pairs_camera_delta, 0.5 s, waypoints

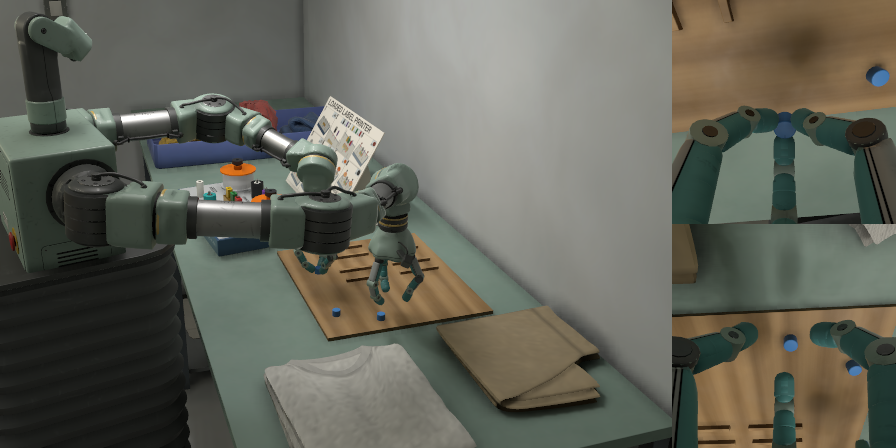R 114 143 1633, 0 92 40, -97 -10 24, 47, tips 0 -32 147, 27 16 147, -27 16 147. L -39 94 1766, 0 92 40, 64 30 -71, 13, tips 0 15 146, 12 -7 146, -13 -7 146. Base. Camera 866, 0 -92 -40

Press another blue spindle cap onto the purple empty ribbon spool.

R: position x=-16 y=-2 z=+34 rotation rx=-0.2 ry=-0.2 rz=+0.2 grip=+1 thumb thumb_x=+0 thumb_y=+0 thumb_z=+0 index index_x=+1 index_y=+1 index_z=+0 middle middle_x=-1 middle_y=+1 middle_z=+0 | L: position x=-70 y=-23 z=+34 rotation rx=-0.9 ry=-0.1 rz=+0.2 grip=-13 thumb thumb_x=+0 thumb_y=-8 thumb_z=-3 index index_x=-11 index_y=+6 index_z=-6 middle middle_x=+11 middle_y=+6 middle_z=-6 | base forward=+0 left=+0 turn_left=+0.0
